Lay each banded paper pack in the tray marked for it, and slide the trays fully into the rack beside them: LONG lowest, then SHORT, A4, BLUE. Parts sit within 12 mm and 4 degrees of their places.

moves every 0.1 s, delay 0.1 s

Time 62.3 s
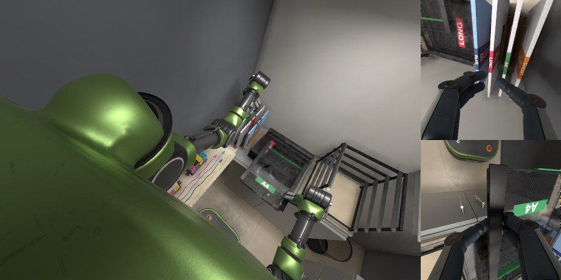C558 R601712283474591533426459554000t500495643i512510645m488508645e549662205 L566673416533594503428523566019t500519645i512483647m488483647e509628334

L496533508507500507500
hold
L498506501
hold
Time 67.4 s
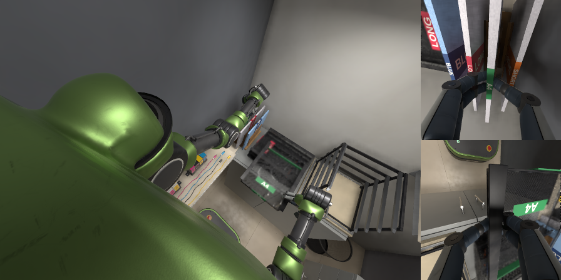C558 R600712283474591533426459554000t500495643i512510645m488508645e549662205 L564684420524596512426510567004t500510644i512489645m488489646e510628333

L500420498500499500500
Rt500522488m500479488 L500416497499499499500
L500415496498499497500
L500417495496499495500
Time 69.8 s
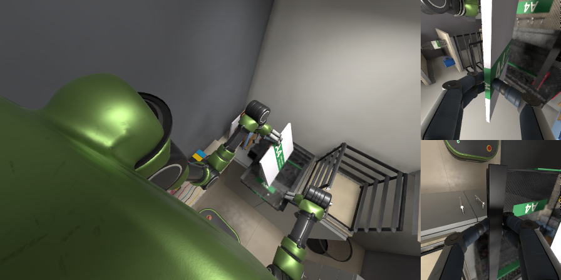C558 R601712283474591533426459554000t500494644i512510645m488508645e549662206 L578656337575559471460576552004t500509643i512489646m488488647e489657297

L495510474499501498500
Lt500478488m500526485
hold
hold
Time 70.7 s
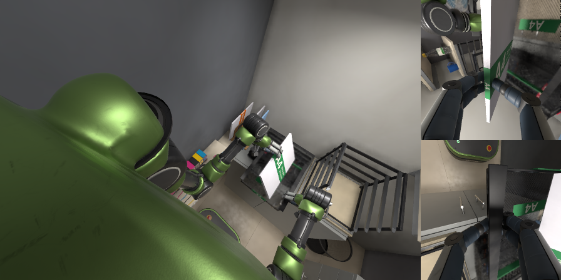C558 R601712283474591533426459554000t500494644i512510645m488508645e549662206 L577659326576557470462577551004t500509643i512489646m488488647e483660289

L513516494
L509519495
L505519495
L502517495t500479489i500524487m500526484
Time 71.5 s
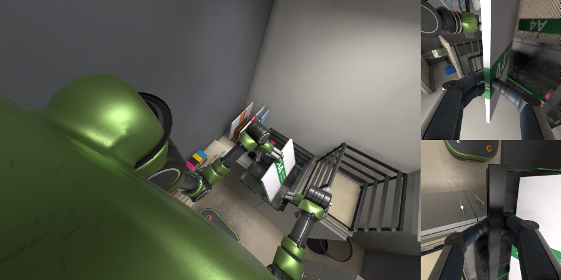C558 R601712283474591533426459554000t500494644i512510645m488508645e549662206 L581669322576557469463578551004t500509643i512489646m488488647e481661287

L503516509495498506500
L498521516496496509500
L493526516497495509500
L490529513497494508500
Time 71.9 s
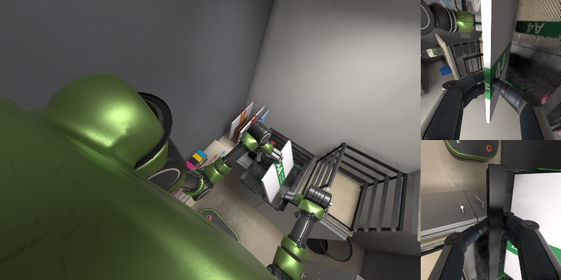C558 R601712283474591533426459554000t500494644i512510645m488508645e549662206 L582673324573560467458577547004t500509643i512489646m488489646e483660289

L489531510498495507500
L489533508499496507500t500483492i500517491m500519490
L491532506505499509500t500493497i500505498m500506498
L493531505511502511500t500499499i500498501m500498501
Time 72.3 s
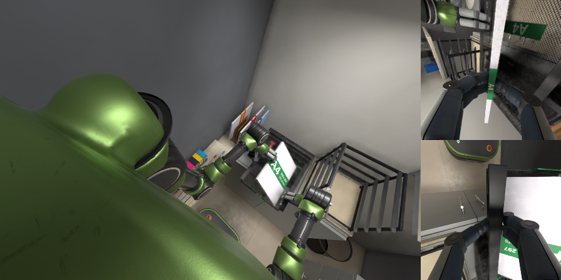C558 R601712283474591533426459554000t500494644i512510645m488508645e550662206 L579683328570565470449575543004t500512644i512491645m488491645e483660289

L494530504514504512500t500500498i500496501m500496501
L494528504514503512500t500497498i500498501m500497501
L494527503512502512500t500498499i500498501m500497501
L495524502510500511500t500501499i500494500m500494500
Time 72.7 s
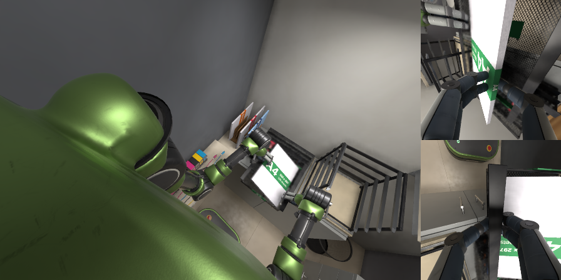C558 R601712283474591533426459554000t500494644i512510645m488508645e549662206 L577693330561576476442563552010t500516645i512488646m488489645e483660288

L495521502508500508500t500507500i500489501m500490501
L495517502505500505500t500508500i500489500m500490501
L494510503503500503500t500508500
L493502505t500506500i500498500
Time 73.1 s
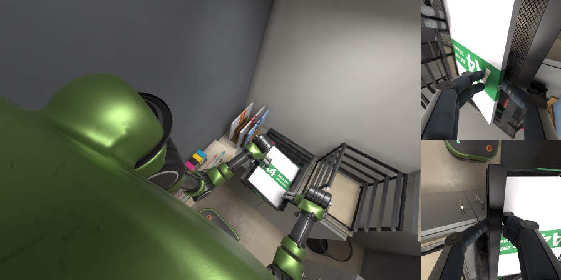C558 R601712283474591533426459554000t500494644i512510645m488508645e549662206 L576701332553583483437552557026t500523645i512479646m488481646e484660287

L491497506
L489496508i500502500
L488497509
L488498510501500499500t500499501i500502500m500501500
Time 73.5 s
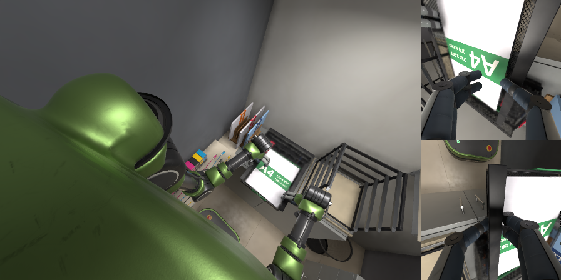C558 R601712284474591533426459554000t500494644i512510645m488508645e549662206 L574701334552584484436550558032t500526645i512476646m488478647e483660287

L490499514504503497500t500496499i500504499m500505499
L493501519508507494500t500488496i500510497m500511496
L496505524511510492500t500480492i500517494m500517494
L497508526512511490500t500502502i500498501m500496501
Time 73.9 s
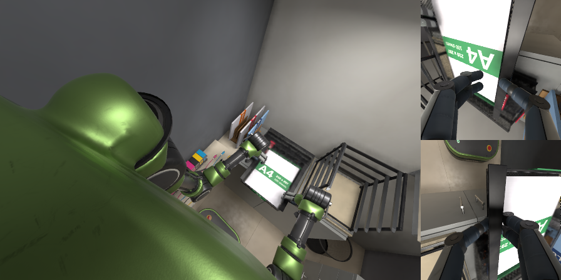C558 R601712283474591533426459554000t500494644i512510645m488508645e549662206 L571701338553583485439550561023t500521644i512480646m488482646e481661287

L497507519510508492500
hold
hold
L499500501
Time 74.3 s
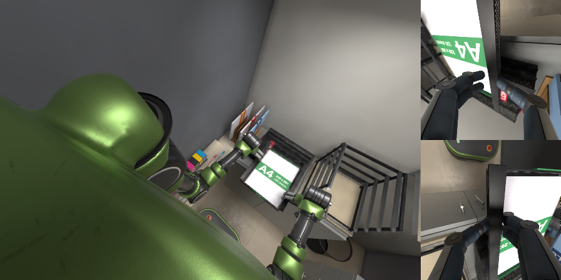C558 R601712283474591533426459554000t500494644i512510645m488508645e550662206 L570703344559580489449548572024t500521645i512480646m488480646e478661286

hold
hold
L502507499
L505514499499500500500t500495500i500504500m500504500
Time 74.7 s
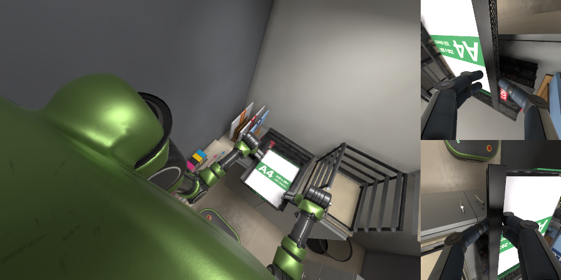C558 R601712283474591533426459554000t500494644i512510645m488508645e549662206 L570703345560580489450547572028t500523646i512479646m488478647e478661286

L508520498m500505500
L509520498t500494500i500505500
L506515498t500494500i500501500m500505500
Lt500494500i500499500m500505500
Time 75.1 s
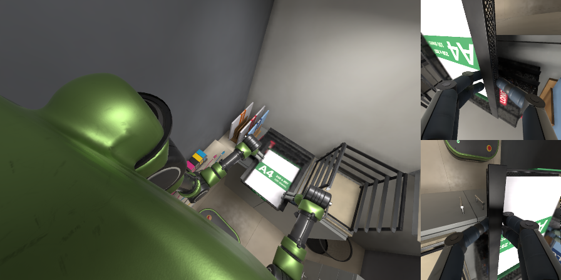C558 R601712284474591533426459554000t500494644i512510645m488508645e549662206 L573709345560579488450548572019t500518646i512482647m488482647e479661286

Lt500494500m500499500
Lt500494500m500498500
Lt500494500
Lt500499500i500501500m500501500
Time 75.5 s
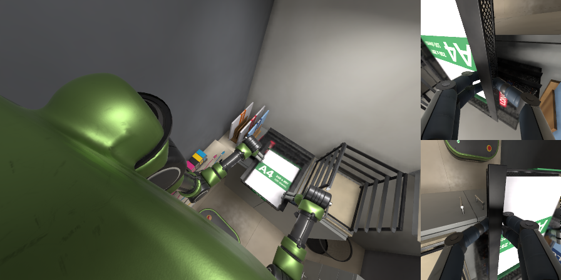C558 R601712283474591533426459554000t500494644i512510645m488508645e549662206 L573710345560579489450548572012t500511646i512480647m488483647e479661287

L500499499t500495497i500505499m500505499
Lt500495497
Lt500494497i500505498m500505498
Lt500494498i500504499m500505499
Lt500493497i500503499
R499498499 L499498499i500503499m500505498
R499493499501502498500 L499493499501500498500t500492497i500503499m500506498
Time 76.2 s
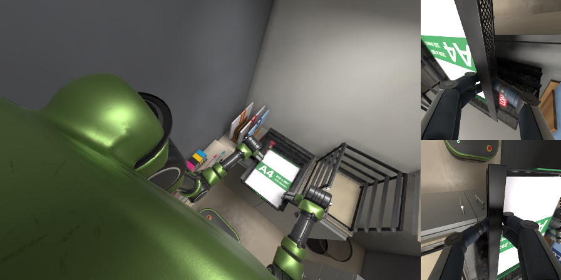C558 R601712283474591533426459554000t500494644i512510645m488508645e549662206 L573711344559580489450548572006t500509645i512486645m488486646e479661287

R497487497502504497500 L497487496502500497500t500491496i500503499m500507497
R492482487 L489483484502498496500i500503499m500508497
R486480474501501498500 L478482469501496497500t500490496i500503499m500509497
R481482460499497500500 L467485452499494499500i500504499
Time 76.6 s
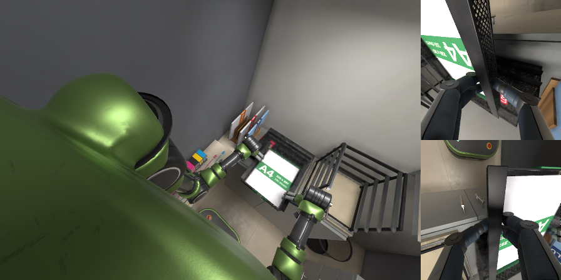C558 R600709282477591534427460556000t500494644i512509645m488508645e548662204 L573708343561579490450548573004t500508644i512488645m488486646e477661285

R477484449498494502500i500479489 L461487440497492501500t500489495m500510496
R478486443497492503500 L461490432496492503500t500488494i500505498m500511495
R480488439497492504500 L464491428496492503500
R486489436497492504500 L470491425496492503500t500487494i500506498m500513495
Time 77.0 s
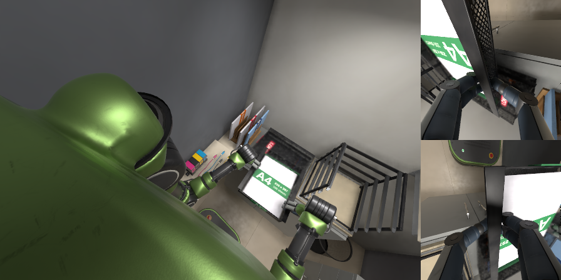C558 R594704267474592531424461553000t500494644i512509644m488508645e539662193 L561704325561579494444548567003t500507644i512489644m488486646e461663274

R492489434497493504500 L478491423496493503500
R503490431498494503500 L492491422496494503500t500486493i500507497m500514494
R514490430498496502500 L506492424
R528492432 L525493429t500484492i500508497m500515493
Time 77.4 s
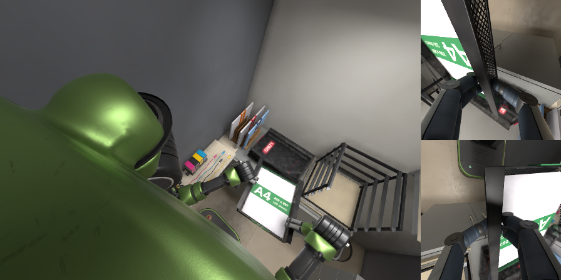C558 R592701249469591526423460549000t500494644i512509644m488508645e531661188 L555702305558581496437548561002t500507644i512489644m488486646e452662272

R538494435500500501500 L541494435498501500500
R547495439501502500500 L553495442499503499500
R552497442501503499500 L560495446500504498500t500483491i500509496m500516492
R554498444502504498500 L564496449501505497500
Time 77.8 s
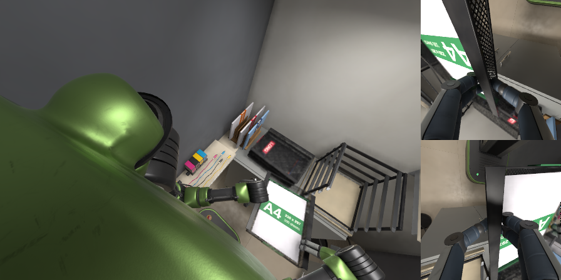C558 R602699229467591525423459548000t500494644i512509644m488508645e528661193 L565701285557582496436548560002t500507644i512489644m488487646e459663276

R555498446502505497500 L566496452501505496500t500481490i500510496m500518492
R555499448503506496500t500523487i500480490m500478487 L567495454502506496500
R555499450504506496500 L568495456502506495500t500480489i500511495m500519491
R555500452504506496500 L569495459503507495500
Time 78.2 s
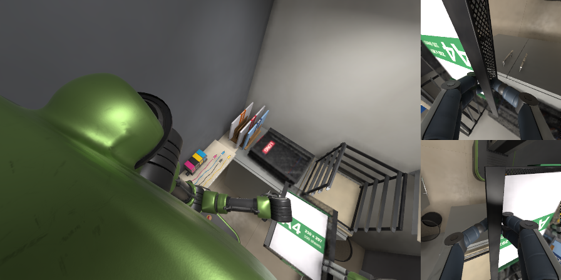C558 R619699212471591529424460551000t500494644i512509644m488508645e538663198 L584700270559581494440548564001t500507644i512490644m488487646e477662274

R554500455504506496500 L568495461503507495500t500479488i500512494m500520490
R546501461504505496500 L560495467503506495500
R537500469503504496500 L548495474502505495500t500478488i500514494m500521490
R522499481503503497500 L530496483t500477487i500514493m500521489
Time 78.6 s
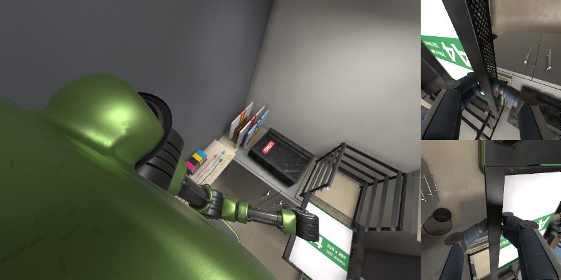C558 R635700198476591534426461554000t500494644i512509644m488508645e552662198 L605699258561579494446547570001t500506644i512490644m488487646e496657269

R511498490
R502498497501501499500 L504497497500501498500t500476486i500515492m500523488
hold
L500497500
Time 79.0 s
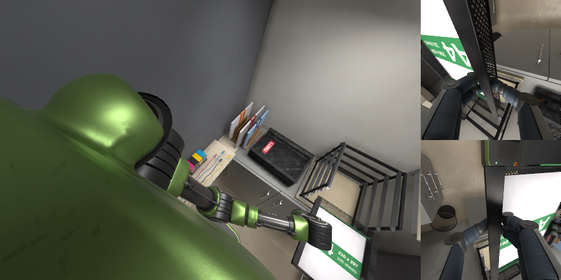C558 R641700194479591536426461555000t500494644i512509645m488508645e556662197 L612699254563578493449548572000t500506643i512490644m488487646e502654267

hold
R499500502 L501498501
R502500506502500499500 L504498505500501498500
R505500512 L507498511501501497500
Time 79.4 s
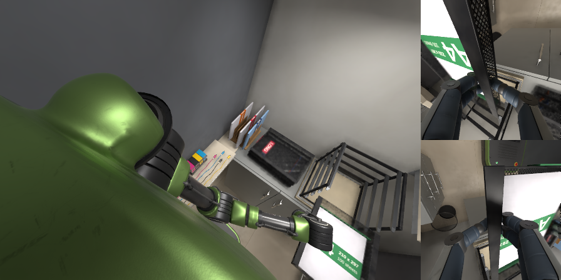C558 R642700193480591536426462556000t500494644i512509645m488508645e557662197 L612699254563578494449547572000t500506643i512490644m488488646e503654267

R510501518502500498500 L512498518
R514501522 L516499522
R517501524 L518499524
R519501526 L520500525i500516492
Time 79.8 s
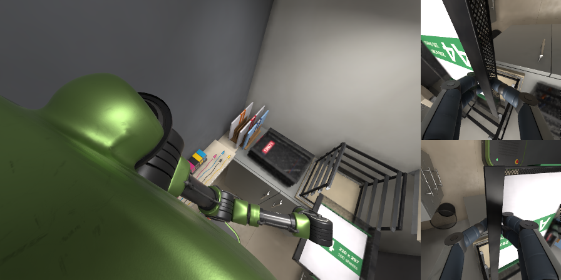C558 R645701197481591537426462555000t500494644i512509645m488508645e558662197 L616699258564577494450547573000t500506643i512490644m488488646e505653268

R522501529 L523500528
R525501533 L526499532
R528501537 L529500536
R530500539 L531499538t500482490i500512494m500518491
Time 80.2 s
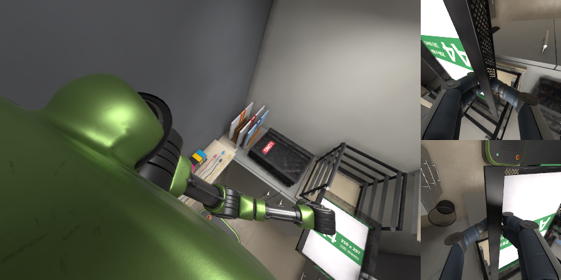C558 R652701205481591537426462555000t500494644i512509645m488508645e564660198 L623700266564577494450547573000t500506643i512490644m488488646e510651269

R529500537 L529499536t500494497i500504498m500506497
R524500533t500523486i500481491 L525499532t500501500i500499500m500499500
R516499523 L516499522t500502500i500498500m500498500
L507496513t500502500i500496500m500497500
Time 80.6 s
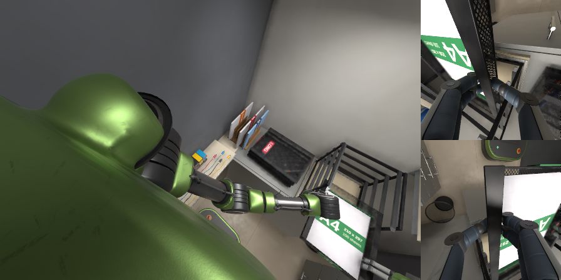C558 R661702216481591537426462555000t500494644i512509645m488508645e572658200 L632700276564577494450547573003t500508644i512490644m488487646e518646273

L496487506t500502499i500495500m500496500
R500498503 L487477505t500504500i500496501m500497500
R507498510 L479470513t500504500i500499501
R515498519 L474468525501499501500t500503500m500501500
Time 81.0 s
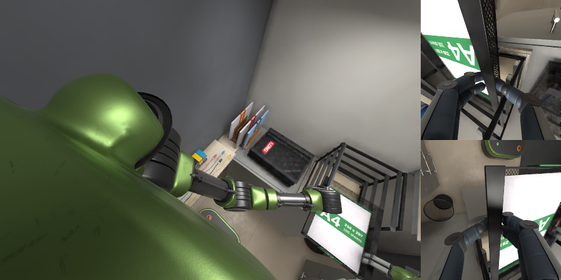C558 R663702220481591537426462555000t500494644i512509645m488509645e575657202 L633697280565576494451548573015t500514645i512482646m488483646e518646274

R524498529 L469473544502499503500m500502500
R528498535 L467482560502498505500t500501500i500499501m500501500
R531498538 L466488572503497507500t500502501i500499501
R531498538t500517490i500485493m500482490 L465491577503497507500
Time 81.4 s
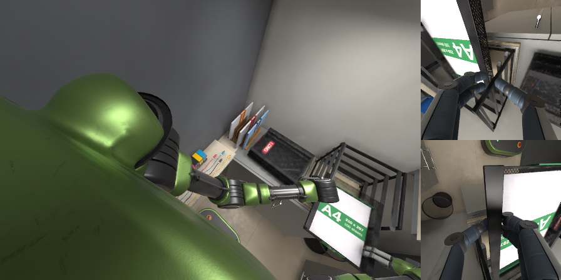C558 R670702227481591537426462555000t500494644i512509645m488509645e581655205 L626689290563578495449546573014t500516644i512485645m488484646e513649278

R528497535t500506497i500495498m500494497 L464491579503497507500
R523497530t500499500i500501500m500501500 L464491579503497507500
R515496520t500498500i500502500m500502500 L464491579504497507500
R509496511t500497500i500503500m500503500 L464491579504497507500
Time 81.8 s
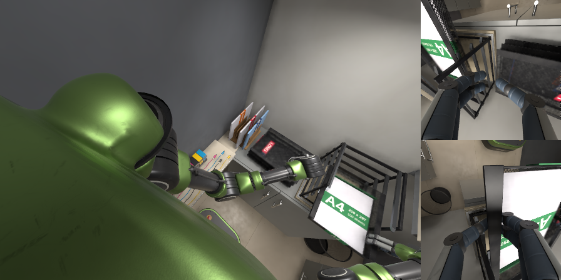C558 R679702237481591537426462555000t500493644i512510645m488510646e591649209 L615687314557582499444540573017t500517645i512483646m488484646e510651285

R504495503t500496500i500504500m500504500 L464491579504497507500
R501494499t500485501i500513501m500512501 L464491579503496507500
R500493498i500511501m500510501 L464491579503496507500
R499493499i500508501 L464491578504496507500
